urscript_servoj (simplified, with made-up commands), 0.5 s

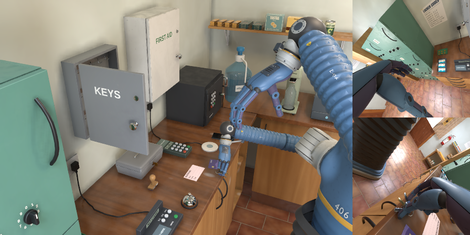R joints -51 34 64 124 -85 92 103, 187 -670 16, 8 -8 -99, 47 88 -4, 21, tips 16 15 145, 15 67 142, 7 36 72, -9 33 62. L joints 126 18 -64 104 96 -115 86, 434 -69 695, 0 0 -100, -100 0 0, 116, tips 15 27 139, 23 -111 142, 6 -111 142, -11 -112 137. Torso joints 474. Camera 883 561 1092, -29 -83 -47, -94 33 -1
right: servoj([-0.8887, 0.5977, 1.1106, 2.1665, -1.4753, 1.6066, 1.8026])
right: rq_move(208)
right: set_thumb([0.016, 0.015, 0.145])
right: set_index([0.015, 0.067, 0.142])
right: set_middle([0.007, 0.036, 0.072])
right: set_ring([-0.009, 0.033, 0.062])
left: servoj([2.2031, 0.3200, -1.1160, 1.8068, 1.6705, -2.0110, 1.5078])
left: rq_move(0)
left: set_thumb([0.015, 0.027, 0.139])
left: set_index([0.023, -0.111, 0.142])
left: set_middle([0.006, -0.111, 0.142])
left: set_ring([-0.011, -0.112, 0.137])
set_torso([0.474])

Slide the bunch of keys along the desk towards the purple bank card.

right: servoj([-0.8883, 0.5982, 1.1094, 2.1670, -1.4763, 1.6061, 1.8020])
right: rq_move(216)
right: set_thumb([0.015, 0.016, 0.145])
right: set_index([0.016, 0.066, 0.142])
right: set_middle([0.007, 0.035, 0.074])
right: set_ring([-0.009, 0.032, 0.065])
